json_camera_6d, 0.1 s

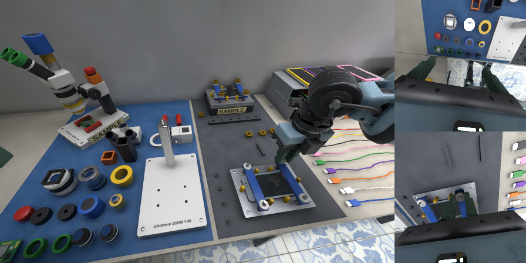R 246 76 420, -1 71 71, 99 -9 10, 21. L -305 32 177, -1 70 71, 100 -2 3, 110. Base. Camera 412, 0 -71 -71
{"right": {"position": [0.246, 0.076, 0.420], "rotation": [-0.139, -0.701, 0.699, 0.990, -0.094, 0.103], "gripper": 0.021}, "left": {"position": [-0.305, 0.032, 0.177], "rotation": [-0.030, -0.714, 0.699, 1.000, -0.016, 0.027], "gripper": 0.110}, "base": [0.000, 0.000, 0.000]}

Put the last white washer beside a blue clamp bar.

{"right": {"position": [0.247, 0.082, 0.425], "rotation": [-0.139, -0.704, 0.696, 0.990, -0.094, 0.103], "gripper": 0.011}, "left": {"position": [-0.305, 0.032, 0.177], "rotation": [-0.031, -0.714, 0.699, 1.000, -0.016, 0.027], "gripper": 0.110}, "base": [0.000, 0.000, 0.000]}
